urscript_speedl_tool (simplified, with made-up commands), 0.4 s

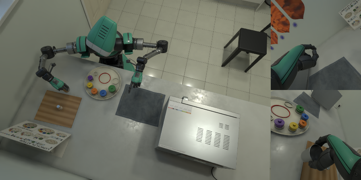R -603 1371 562, 0 100 -1, 87 0 -49, 50, tips 16 13 124, 23 78 125, 6 77 125, -10 43 56, -22 42 50. L -21 1285 521, -14 88 -45, 26 47 85, 0, tips 33 -78 95, 29 -110 121, 5 -40 64, -10 -38 59, -22 -38 54. Base. Camera 1522, 0 93 36, 100 0 0

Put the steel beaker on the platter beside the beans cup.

right: speedl(in_tool([0.161, 0.166, -0.002, -0.01, 0.00, -0.14]), a=5)
right: rq_move(162)
right: set_thumb([0.000, 0.000, 0.000])
right: set_index([0.000, 0.000, 0.000])
right: set_middle([0.000, 0.000, 0.000])
right: set_ring([0.000, 0.000, 0.000])
right: set_little([0.000, 0.000, 0.000])
left: speedl(in_tool([0.000, 0.000, 0.000, 0.00, 0.00, 0.00]), a=5)
left: rq_move(255)
left: set_thumb([0.000, 0.000, 0.000])
left: set_index([0.000, 0.000, 0.000])
left: set_middle([0.000, 0.000, 0.000])
left: set_ring([0.000, 0.000, 0.000])
left: set_little([0.000, 0.000, 0.000])
set_base([0.000, 0.000, 0.000])
